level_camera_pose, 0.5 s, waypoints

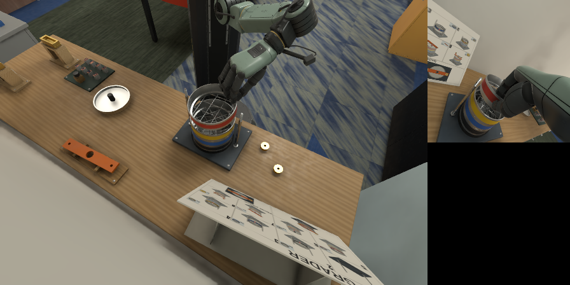R 68 458 428, -30 94 -16, -81 -34 -47, 0, tips 21 47 148, 27 66 150, 6 63 149, -16 69 145. Base. Camera 656, 0 87 50, 100 0 0
R517615357470594484419466453000t500500500i500500500m500500500r500500500 B500500500

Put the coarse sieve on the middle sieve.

R517615357469594485419466452000t497514495i500489496m500496498r500498499
